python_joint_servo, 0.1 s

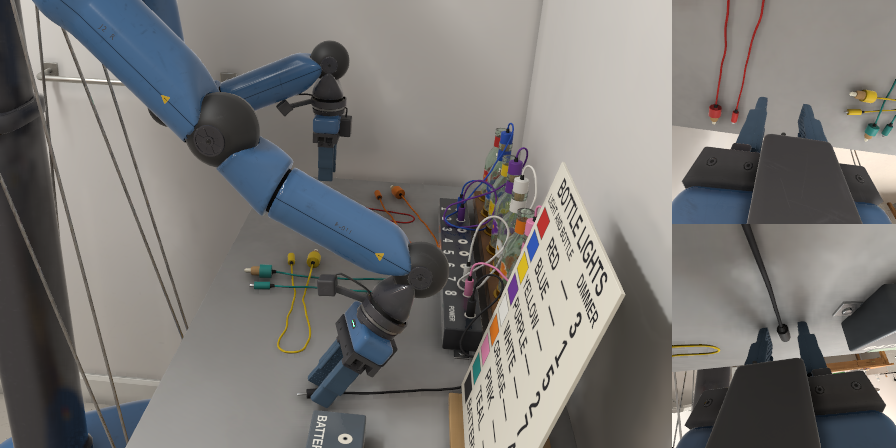R joints 6 40 25 -12 -98 -19, 487 -306 18, -56 -15 -82, 25 -97 1, 34. L joints 6 0 114 0 -113 -6, 420 250 127, 0 0 -100, 0 -100 0, 41. Torso joints 737. Base. Camera 586 -1146 675, -9 90 -43, 99 12 3
right.servo_j([0.108, 0.698, 0.443, -0.209, -1.719, -0.326])
right.gripper.move(0.034)
left.servo_j([0.102, -0.006, 1.985, 0.000, -1.976, -0.101])
left.gripper.move(0.041)
torso.move(0.737)
base.move(0.000, 0.000, 0.000)

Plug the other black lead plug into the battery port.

right.servo_j([0.108, 0.695, 0.449, -0.209, -1.721, -0.326])
right.gripper.move(0.002)
left.servo_j([0.102, -0.006, 1.986, 0.000, -1.976, -0.101])
